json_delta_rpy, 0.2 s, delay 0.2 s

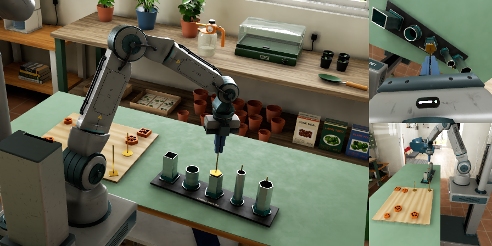R 422 -299 204, 0 1 -100, 55 -83 -1, 3. Base. Camera -868 -679 1047, 81 32 -49, 40 -91 6

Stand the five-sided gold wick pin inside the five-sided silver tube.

{"arm": {"position": {"x": 0.1, "y": 0.2, "z": -1.2}, "grip": 0.00}}
